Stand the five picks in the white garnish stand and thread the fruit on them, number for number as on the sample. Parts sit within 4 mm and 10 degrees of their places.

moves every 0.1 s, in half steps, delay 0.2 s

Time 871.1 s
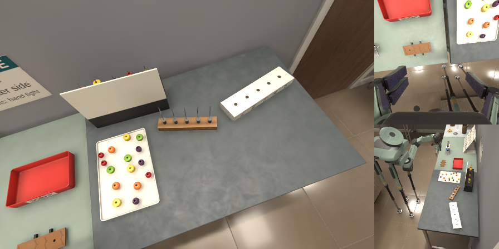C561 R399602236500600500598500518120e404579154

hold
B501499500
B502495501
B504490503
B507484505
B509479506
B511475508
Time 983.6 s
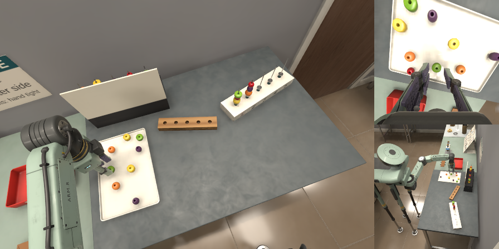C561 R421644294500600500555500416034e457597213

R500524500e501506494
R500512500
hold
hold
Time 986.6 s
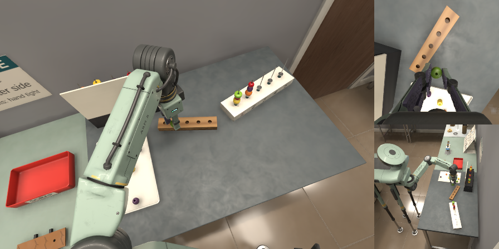C561 R482628326500600500555500416023e461583240

R595474551e535476573
R595474551e537478573
R593476550e542480572
R595474551e549480574
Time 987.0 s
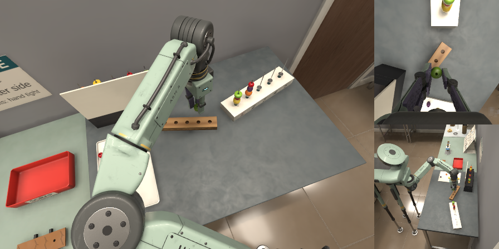C561 R502622337500600500555500416023e467578256

R595476551e555482572
R593476550e559484571
R593476550e562486568
R596478550e566488567
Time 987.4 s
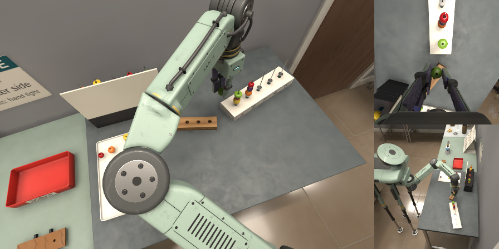C561 R521617348500600499555499416023e477574271

R593480550e572490565
R595482551e577494564
R591486549e577496558
R579494541e567500546
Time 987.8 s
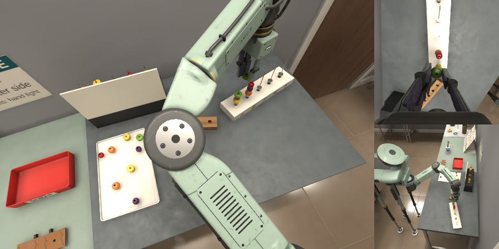C561 R541612358500600499555499416023e492571286

R551506527
R524510514
hold
hold
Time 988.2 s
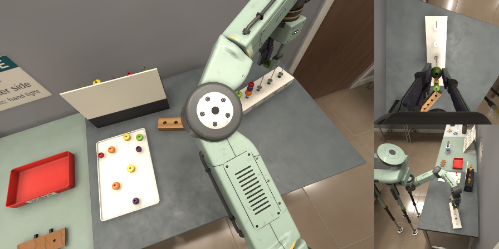C561 R557611367500600499555499416023e506571296

hold
hold
R500502500
hold
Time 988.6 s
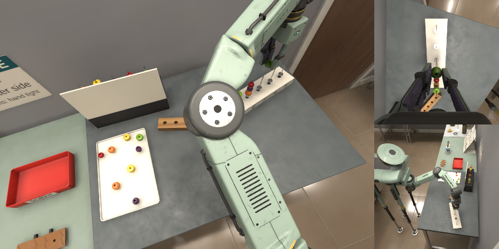C561 R558612367500600500555500416023e506572297

hold
hold
R496510498
R495524497
R493536495
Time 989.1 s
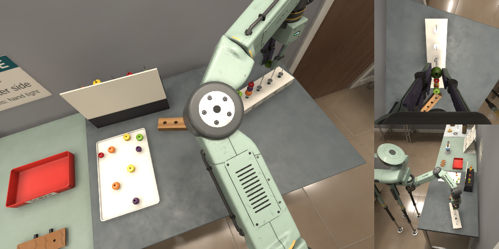C561 R558612367500600500555500416023e506572296

R495540497
R497546500e487514500
R500552500
R500558500
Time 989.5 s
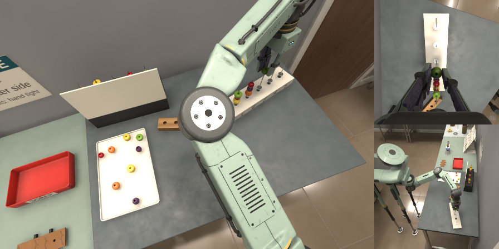C561 R557619367500600500555500416023e503575296

R499564498
R500558500e490522503
R500546500
R500532500
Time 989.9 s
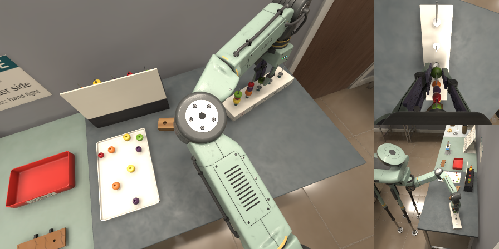C561 R557632367500600500555500416023e500580297

R500520500
R500510500
hold
hold
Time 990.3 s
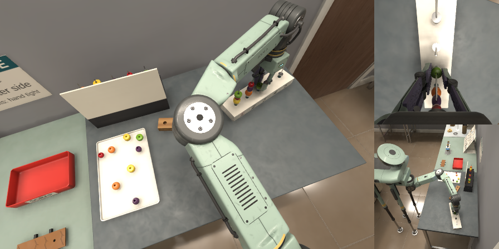C561 R557638367500600500555500416023e499583298

R500500500500500500511
hold
hold
hold
R500498500
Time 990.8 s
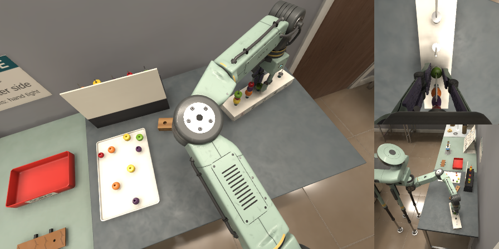C561 R557638367500600500555500416028e499583298

R500484500
R499466498
R493438495e505468491
R483418488e500458482
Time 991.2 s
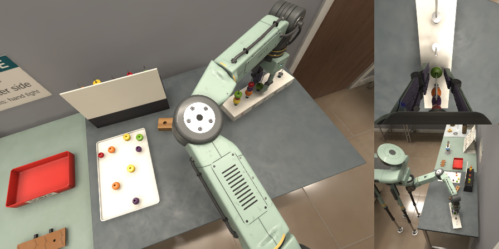C561 R557637367500600500555500416034e499582297

R458424475e480462467
R434446461e455474452
R417478450e436488442
R410500445e428500435
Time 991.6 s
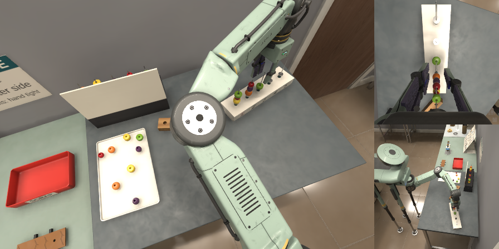C561 R553623364500600500555500416034e498575293

R410516445e430506431
R409518443e434508427
R409518443e439510426
R409516443e443514425
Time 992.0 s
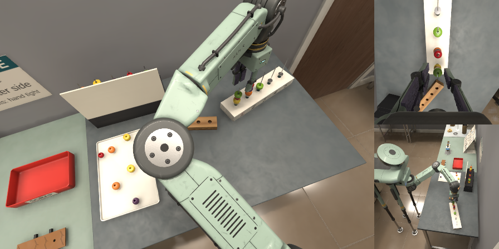C561 R535621353500600501555500416034e483574280

R407516445e449514423
R406518443e453516419
R409516443e459518422
R409518443e463520421
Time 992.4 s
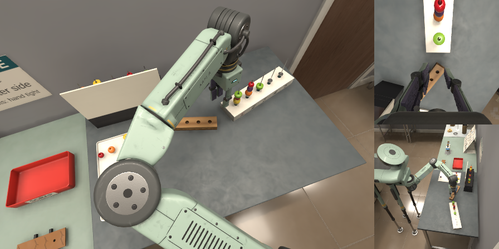C561 R515625341500600501555500416034e471577263

R407518445e469520422
R410516445e476518424
R409516443e478520424
R409516443e483522426
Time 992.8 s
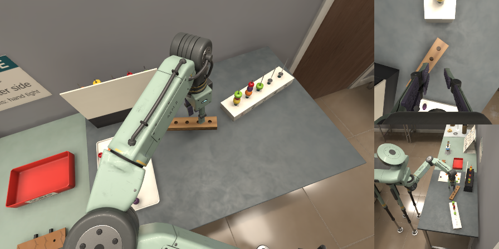C561 R496628329501600500555500416034e463581246

R406516443e487522428
R406516443e491522430
R410516445e494520437
R410516445e497520440
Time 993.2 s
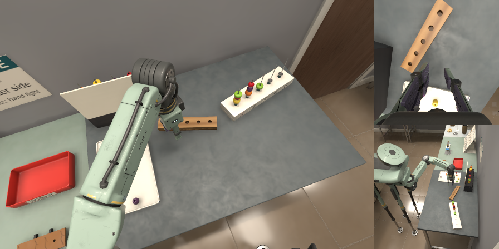C561 R477632317501600500555500416034e459586230

R409516443e499518443
R409518443e501520448
R412518448e501520455
R418520451e502518462
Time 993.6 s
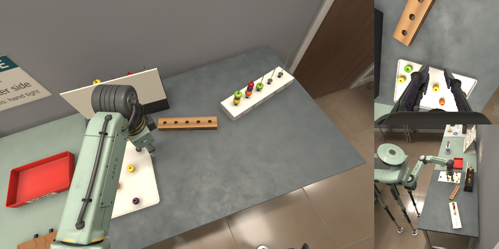C561 R457635305501600500555500416034e458590216

R438522463e503514472
R468520480
R489512493
hold
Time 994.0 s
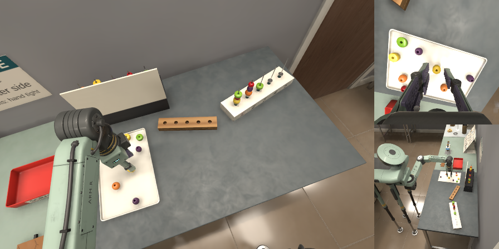C561 R441639295501600500555500416034e458594208

hold
hold
hold
R500510500
R500522500
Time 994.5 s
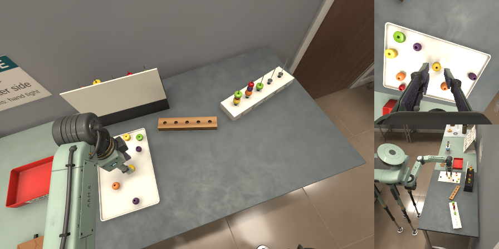C561 R439641294500600500555500416034e459595208

R500534500
R500538500
R500532500
R500522500
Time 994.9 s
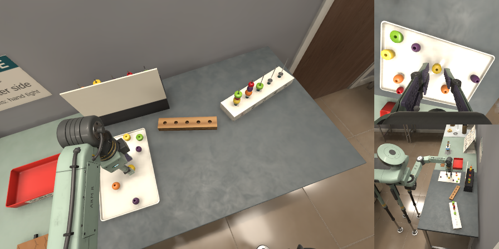C561 R439645295500600500555500416034e458597207

R499512498e500500497
hold
hold
hold
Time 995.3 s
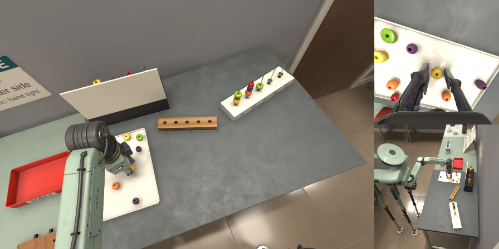C561 R439650295500600500555500416034e458600207

R501500502500500500486
hold
hold
hold
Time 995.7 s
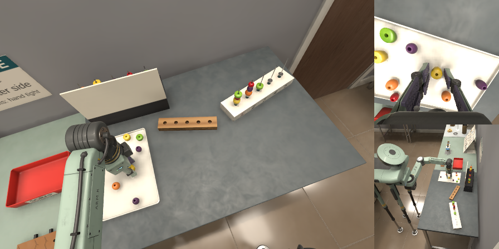C561 R439650295500600500555500416031e458600207

R500496500
R500486500
R504476502
R526470515
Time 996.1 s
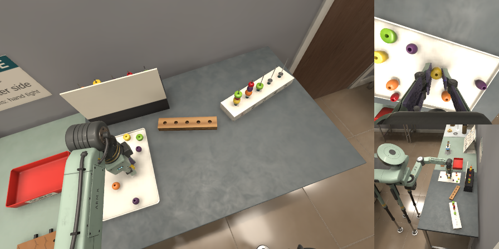C561 R440649295500600500555500416023e458600207

R551468530e499478524
R575466547e498474535
R587464555e498470548
R591466557e499472555
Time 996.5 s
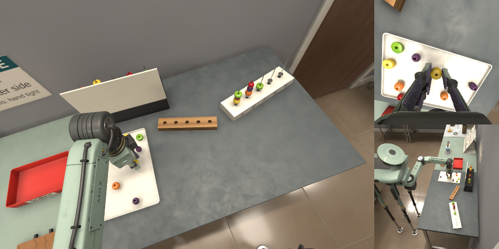C561 R447643299500600500555500416023e458597209

R593468558e502470558
R594468557
R594468557
R596468558e510472572
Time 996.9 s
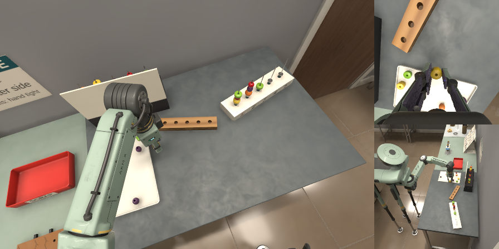C561 R466636311500600500555500416023e458590220

R593470558e516468575
R593468558e520470577
R593468558e523474577
R596470558e530470579
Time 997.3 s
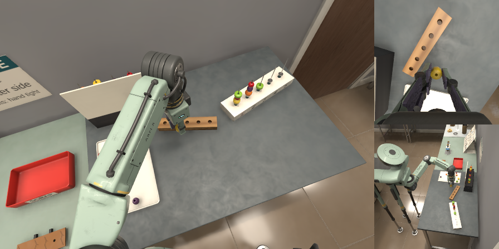C561 R486629323500600500555500416023e460584236

R596470558
R593470558
R596470558e545476582
R596470558e554474580
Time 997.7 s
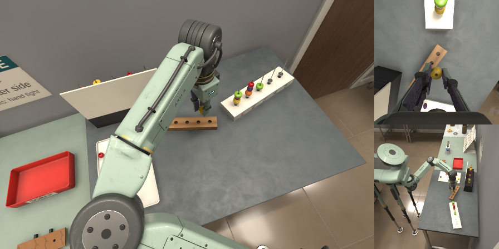C561 R505623335500600499555500416023e466578253

R594470557e557478578
R596472558e561482577
R597474560e563498582
R596476558e568514584
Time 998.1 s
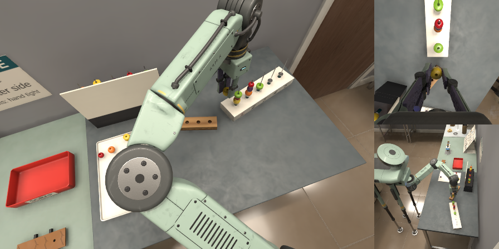C561 R525617347500600499555499416023e477573270

R593478558
R593480558
R590484555
R565498540e560496538
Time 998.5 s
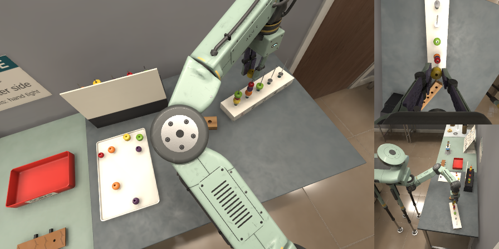C561 R545611360500600499555499416023e492574288

R542508525
R516508510
hold
hold
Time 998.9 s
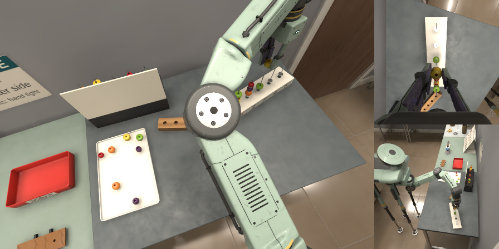C561 R558611367500600499555499416023e506574297

hold
hold
R497514500
R495530497
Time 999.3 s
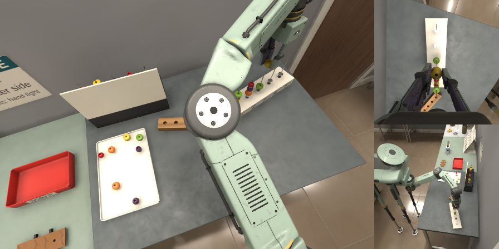C561 R558611367500600500555500416023e506574297

R495542497
R496544498
R499554498e486520502
R500562500e486522502
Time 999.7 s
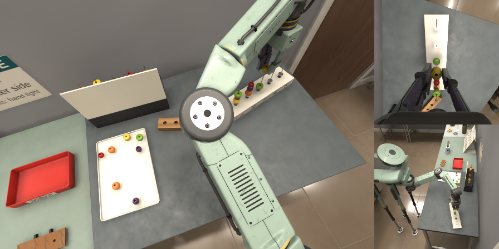C561 R557618367500600500555500416023e503576297

R500562500e487524503
R500554500
R500540500
R500526500
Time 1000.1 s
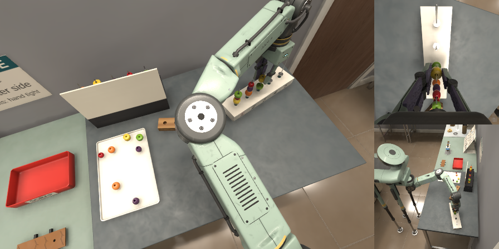C561 R557630367500600500555500416023e500581298

R500512500
hold
hold
hold
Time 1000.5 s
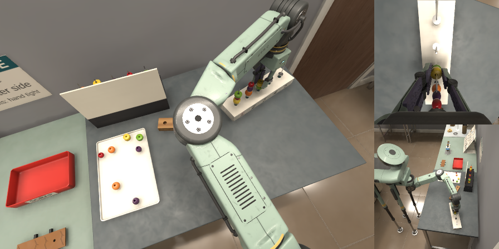C561 R557635367500600500555500416023e499584298

R500500500500500500511
hold
hold
hold
hold
